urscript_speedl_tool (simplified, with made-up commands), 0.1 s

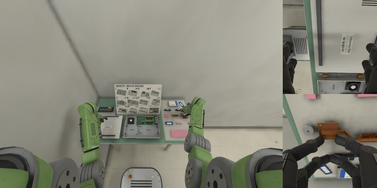R 406 781 470, 1 97 26, -100 0 0, 18, tips 19 -17 146, 18 17 146, -18 5 141, -18 -5 141. L -302 701 296, 0 100 0, 0 0 100, 126, tips 18 74 147, 18 -74 147, -18 -74 147, -18 74 147. Base. Camera 819, 0 74 68, 100 0 0

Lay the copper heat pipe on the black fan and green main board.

right: speedl(in_tool([-0.014, -0.001, -0.050, 0.00, 0.00, 0.00]), a=5)
right: rq_move(249)
right: set_thumb([0.000, 0.010, 0.001])
right: set_index([0.000, 0.000, 0.000])
right: set_middle([0.000, 0.000, 0.000])
right: set_ring([0.000, 0.000, 0.000])
left: speedl(in_tool([0.000, 0.000, 0.000, 0.00, 0.00, 0.00]), a=5)
left: rq_move(0)
left: set_thumb([0.000, 0.000, 0.000])
left: set_index([0.000, 0.000, 0.000])
left: set_middle([0.000, 0.000, 0.000])
left: set_ring([0.000, 0.000, 0.000])
set_base([0.000, 0.000, 0.00])
